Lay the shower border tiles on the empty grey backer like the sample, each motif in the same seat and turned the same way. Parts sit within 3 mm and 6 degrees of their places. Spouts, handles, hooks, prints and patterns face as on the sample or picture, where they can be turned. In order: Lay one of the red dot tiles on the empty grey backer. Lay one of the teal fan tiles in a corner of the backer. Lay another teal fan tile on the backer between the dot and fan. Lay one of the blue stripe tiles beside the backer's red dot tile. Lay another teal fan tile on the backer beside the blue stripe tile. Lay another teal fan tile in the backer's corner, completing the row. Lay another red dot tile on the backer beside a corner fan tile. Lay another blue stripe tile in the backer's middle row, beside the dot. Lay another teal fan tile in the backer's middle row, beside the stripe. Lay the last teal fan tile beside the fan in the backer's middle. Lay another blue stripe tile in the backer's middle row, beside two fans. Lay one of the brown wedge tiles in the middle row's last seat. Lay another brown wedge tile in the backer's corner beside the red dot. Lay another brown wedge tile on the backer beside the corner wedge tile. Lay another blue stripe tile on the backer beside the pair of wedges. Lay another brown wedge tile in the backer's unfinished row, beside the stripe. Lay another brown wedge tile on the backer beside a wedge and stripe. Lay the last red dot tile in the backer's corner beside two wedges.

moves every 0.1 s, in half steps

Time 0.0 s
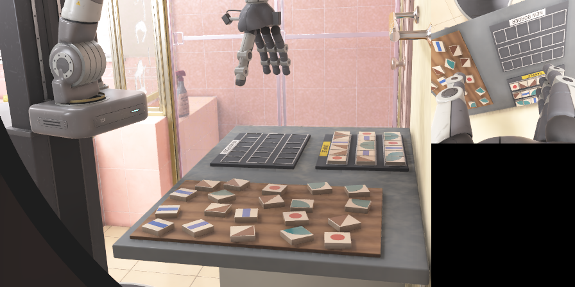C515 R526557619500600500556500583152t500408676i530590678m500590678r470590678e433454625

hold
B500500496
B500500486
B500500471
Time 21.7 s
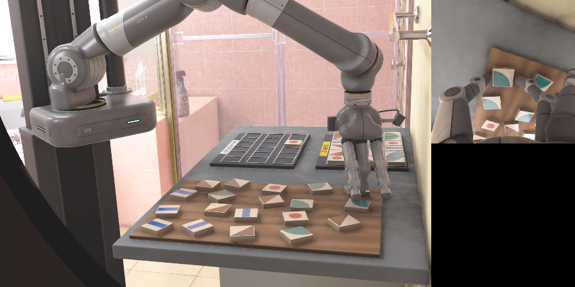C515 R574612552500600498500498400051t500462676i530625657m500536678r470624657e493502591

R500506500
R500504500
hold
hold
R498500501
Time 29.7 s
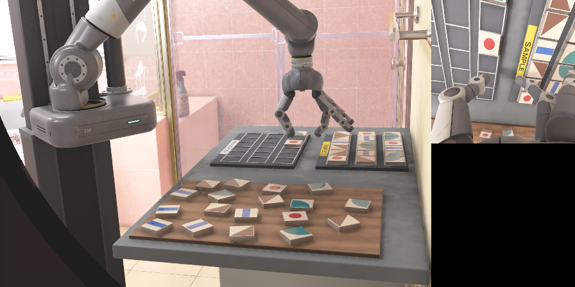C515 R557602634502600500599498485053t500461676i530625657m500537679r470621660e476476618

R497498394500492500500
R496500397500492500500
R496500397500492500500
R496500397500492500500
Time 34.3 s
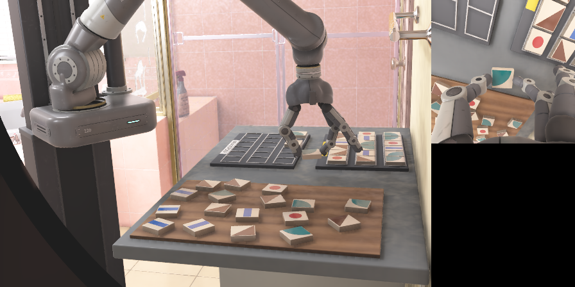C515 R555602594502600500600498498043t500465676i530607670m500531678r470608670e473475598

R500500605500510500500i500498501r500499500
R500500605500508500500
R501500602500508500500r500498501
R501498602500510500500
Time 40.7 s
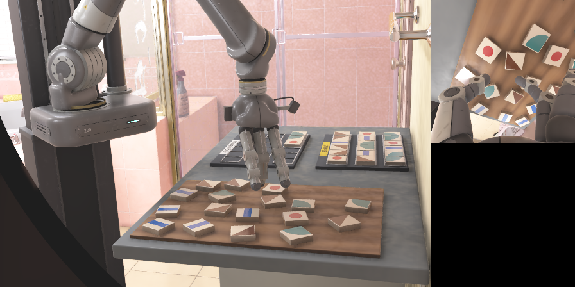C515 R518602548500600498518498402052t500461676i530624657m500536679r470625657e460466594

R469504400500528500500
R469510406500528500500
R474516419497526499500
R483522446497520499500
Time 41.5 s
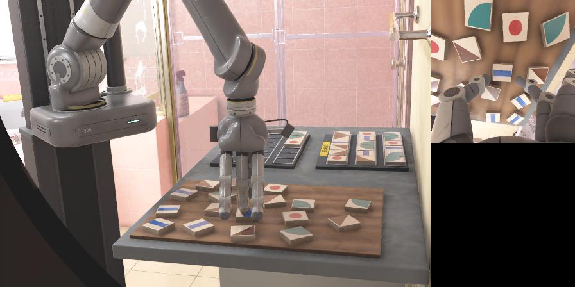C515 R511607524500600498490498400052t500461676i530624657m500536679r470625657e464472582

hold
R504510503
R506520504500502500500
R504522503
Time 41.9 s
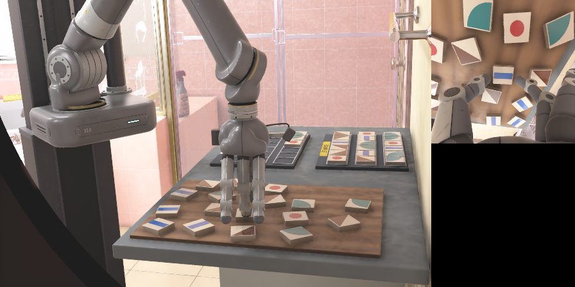C515 R512610525500600498490498401052t500461676i530624657m500536679r470625657e465474582

R502518499
R499512498
R500510500
R498508501
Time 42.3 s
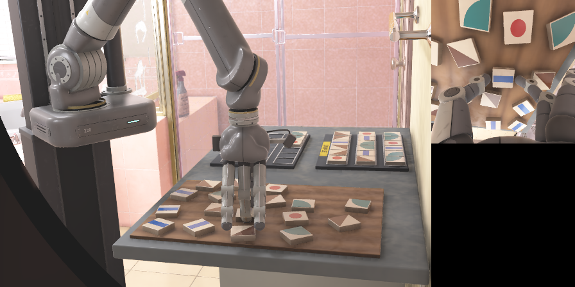C515 R512613525500600498490498401052t500461676i530624657m500536679r470625657e466475581

R498506501
R500502500
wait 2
Rt500501500
Rt500503500m500497500
Rt500505500m500494500
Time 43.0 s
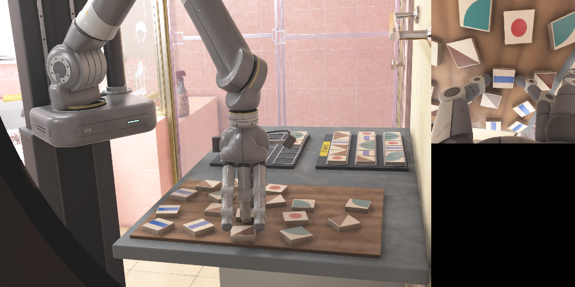C515 R512613525500600499490499401051t500461676i530624657m500535679r470625657e467475580

Rt500505500
R499500498t500505500m500494500
Rt500505500m500500499
Rt500502500m500497499
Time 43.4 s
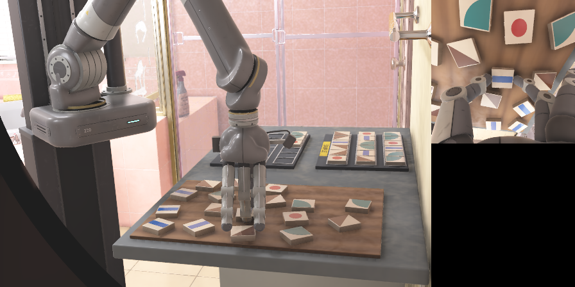C515 R512613525500600499490499401044t500464676i530624657m500532679r470625657e467475580

Rt500504499i500498502m500492498r500496503
Ri500495505r500493506
Rt500504499i500493506r500493506
R500490500t500505499i500493506r500492506
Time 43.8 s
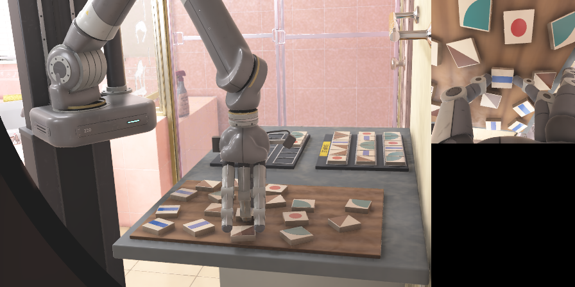C515 R512613525500600498490498401043t500464676i530619662m500530678r470618662e467475580

R501474502i500494505r500492506
R506458522498496501500i500496503r500493505
R514452547498490501500r500493505
R524460575500480500500
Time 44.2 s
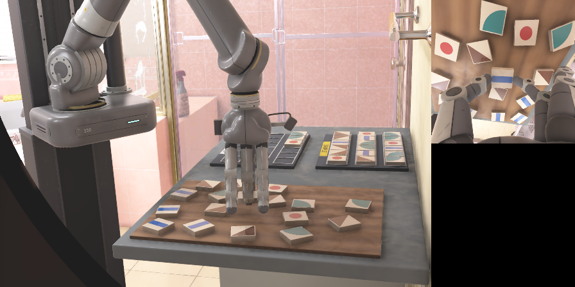C515 R514604532500600497495497400043t500464676i530612668m500530678r470610669e463471586

R530476592500470500500
R531488599500466500500
R532494602501466502500
R532498602501466502500
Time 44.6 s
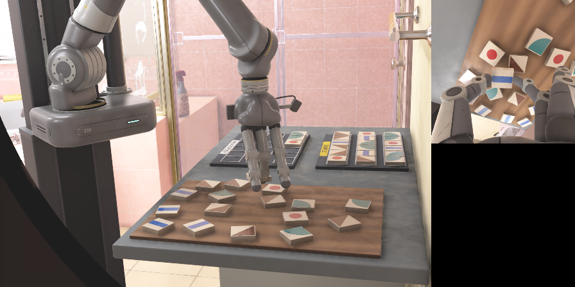C515 R520602554500600497520497402043t500464676i530611668m500530678r470608670e460466595

R531500600500466500500
R530500601502466499500
R532500602503468501500
R531500600503468501500
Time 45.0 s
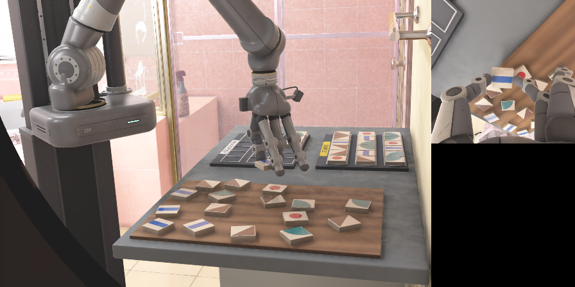C515 R527602576501600498545498411043t500464676i530611668m500530678r470608670e460464602

R531500600502466499500
R531498600500466500500
R531498600500466500500
R532500602502466499500
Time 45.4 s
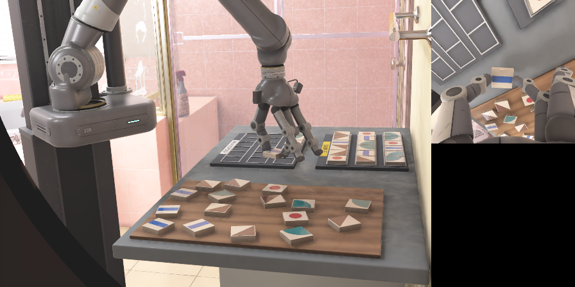C515 R534602599501600498567498425043t500464676i530611668m500530678r470608670e462465609

R530500601502466499500
R529500600500468500500
R531500600500468500500
R532502602502466499500
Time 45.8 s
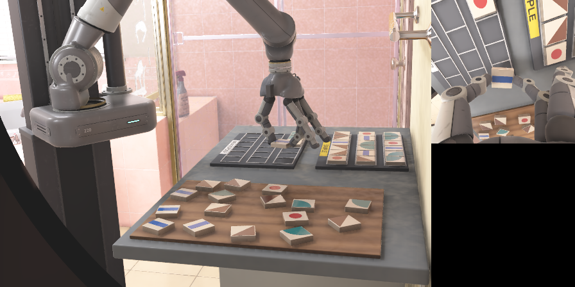C515 R541602621501600498583498445043t500464676i530611668m500530678r470608670e465467616

R531506599502466499500
R530512592502466499500
R525520583500468500500
R517524556500474500500
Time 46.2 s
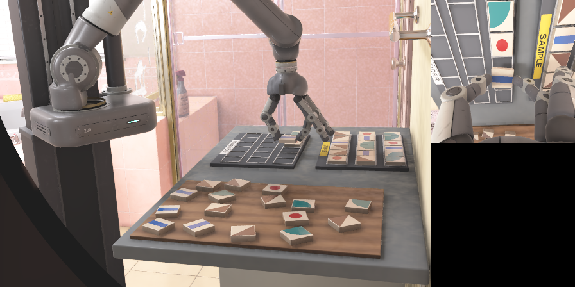C515 R547606640501600499594498467043t500464676i530611668m500530678r470608670e471472622

R509526527502482499500
R503518505
R500506500501498497500
hold
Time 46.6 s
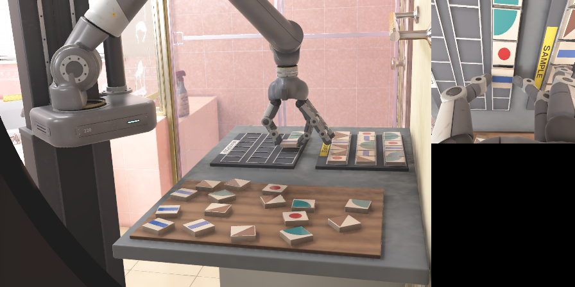C515 R547609642502600500596498473043t500464676i530611668m500530678r470608670e474475623

hold
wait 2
R501502497
R501506497500498500500
R502510499
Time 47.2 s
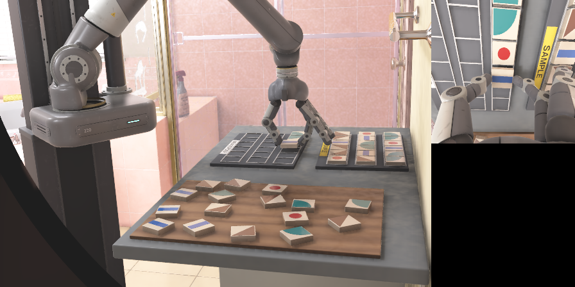C515 R548609642502600500596498473043t500464676i530611668m500530678r470608670e474475623

R500514500
R500512500
R500508500
R500506500
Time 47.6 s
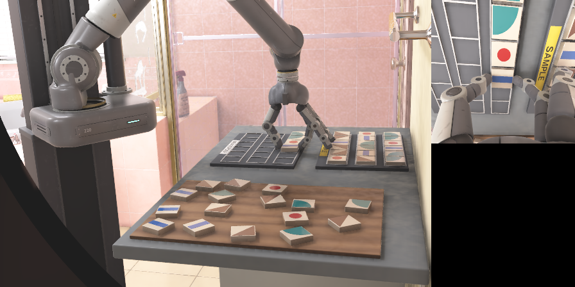C515 R548612642502600500596498474043t500464676i530611668m500530678r470608670e476476623

hold
R500502500
hold
hold
Rt500502499i500502499m500497499
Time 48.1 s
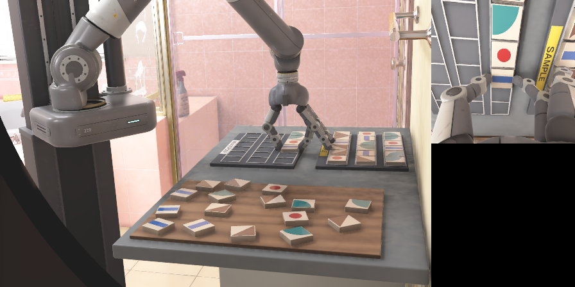C515 R548613642502600500596498474043t500464676i530611668m500530678r470608670e476477623

Rt500499500i500501500m500499500
Rt500498500m500502500
Rt500497500m500503500
Rt500496500m500504500
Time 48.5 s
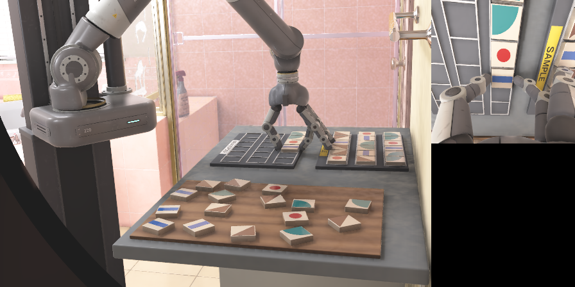C515 R548613642502600500596498474046t500463676i530611668m500532678r470608670e476477623

Rt500496500
Rt500496500
hold
Rt500497500
hold
R499498498
Rt500500501
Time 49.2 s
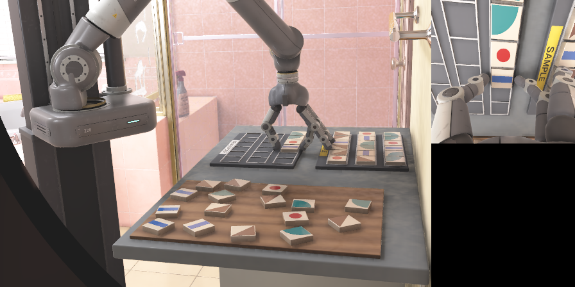C515 R548613642502600500596498474054t500458676i530610669m500535678r470608670e476476623

Rt500501500i500502498m500502500r500502499
R500492500t500503500i500507495r500508495
R500478500r500509493
R503464483500496500500i500505496r500510493
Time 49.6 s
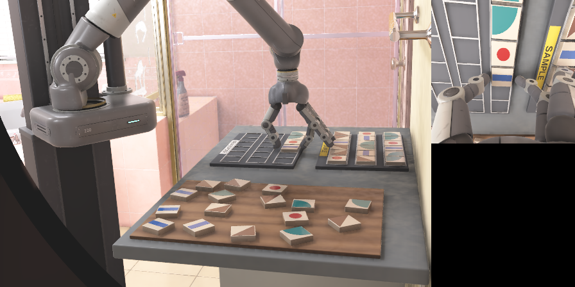C515 R548610642502600500596498474054t500459676i530613667m500536678r470614666e475475623

R507458454500488500500i500509492r500509493
R513466427500480500500t500501500i500509492r500508494
R517480407500470500500i500512490r500505496
R520492396499464503500i500509492r500502498
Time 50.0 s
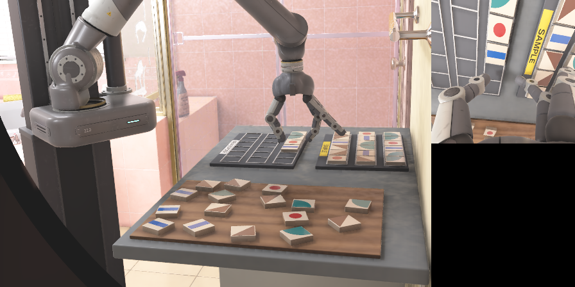C515 R550604631503600500599497485053t500460676i530616664m500537678r470623659e472473615

R521500394499464503500i500507494
R520504395500464500500i500505496r500502498
R518502395500462500500
R520502395500462500500r500504496
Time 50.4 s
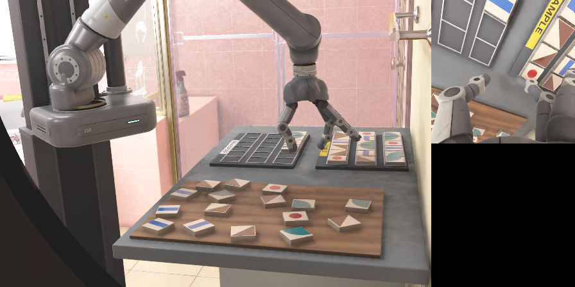C515 R555603604502600500598498517053t500461676i530624658m500537678r470622659e474475601

R520506395500464500500
R520506395500464500500
R520504395499464498500
R520502395499462498500r500504496e508528449
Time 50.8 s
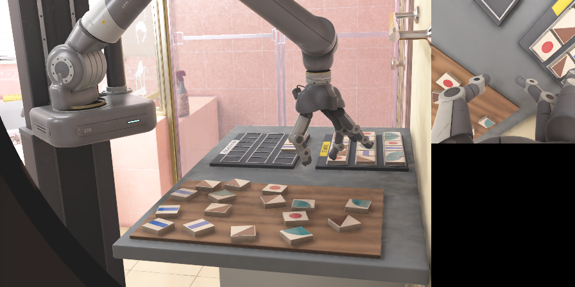C515 R560605581502600501590498544053t500461676i530625657m500537678r470622660e476481588

R520504396500462500500
R520504396500464500500
R520504395499464498500
R518504395499464498500
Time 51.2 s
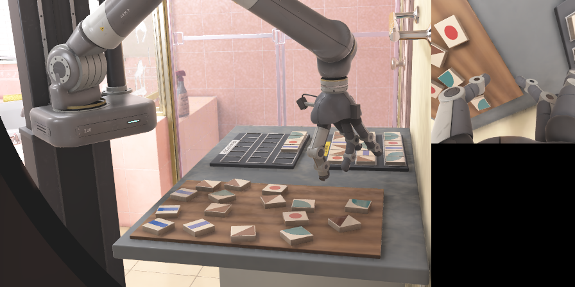C515 R564605558501600502573498568053t500461676i530625657m500537678r470622660e478489576

R518504395500464500500
R520504399500462500500
R518504409499462498500
R514506429497470499500
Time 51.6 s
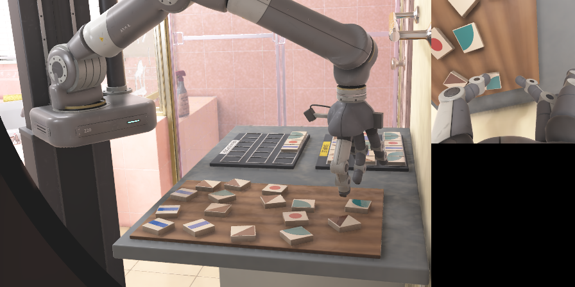C515 R568606536501600503551497586053t500461676i530625657m500537678r470622660e481502566

R508508454497478499500
R505508478499488498500
R501502493499496498500
hold
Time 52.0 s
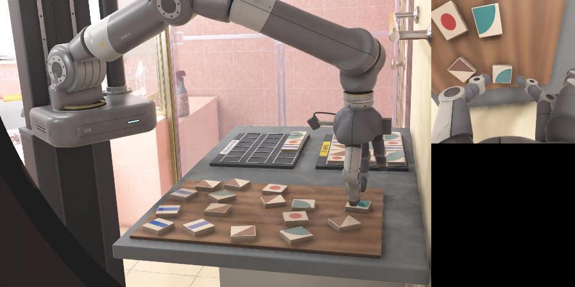C515 R570607530501600502542497591053t500461676i530625657m500537678r470622660e482507563

hold
hold
hold
R501508497500498500500
R502518495
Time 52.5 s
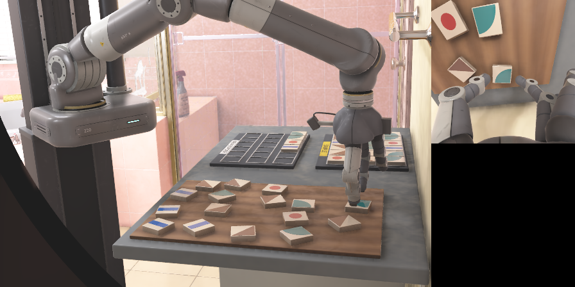C515 R570608530501600502541498591053t500461676i530625657m500537678r470622660e482507563

R501522497
R500518500
R500512500500498500500
R500510500
